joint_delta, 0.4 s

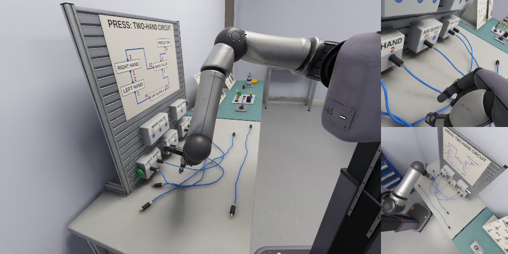R joints 108 1 33 90 92 75 14, 511 -101 87, 42 -10 -90, -24 -97 -1, 10, tips 13 23 105, 13 55 105, 6 37 63, -8 34 55. Torso joints 824. Base. Camera 437 380 479, 6 -90 -44, -100 -3 -8

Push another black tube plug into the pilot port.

R456463503379498507439535t500477500i500523500m500500500r500500500 B500500500
